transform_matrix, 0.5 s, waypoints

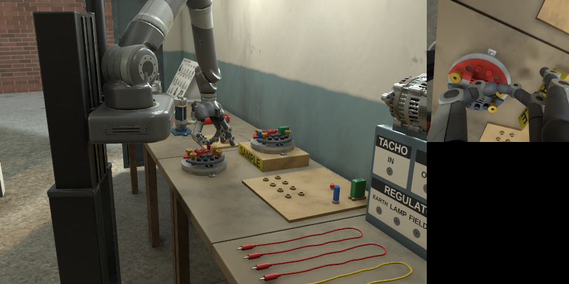R 274 422 881, 0 0 -100, 81 58 0, 0, tips 0 -12 157, 30 95 176, 0 7 160, -30 95 176. Base. Camera 256 -1108 1353, 2 96 -29, 100 -3 -1
matrix: -0.584 0.812 -0.002 0.274 0.812 0.584 -0.002 0.422 -0.001 -0.002 -1.000 0.881; gripper: 0.000; thumb: 0.000 -0.012 0.157; index: 0.030 0.095 0.176; middle: 0.000 0.007 0.160; ring: -0.030 0.095 0.176
base: 0.000 0.000 0.000

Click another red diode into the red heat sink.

matrix: -0.591 0.807 -0.001 0.274 0.807 0.591 0.004 0.422 0.004 0.002 -1.000 0.869; thumb: 0.000 -0.007 0.154; index: 0.030 0.094 0.177; middle: 0.000 -0.001 0.155; ring: -0.030 0.094 0.177
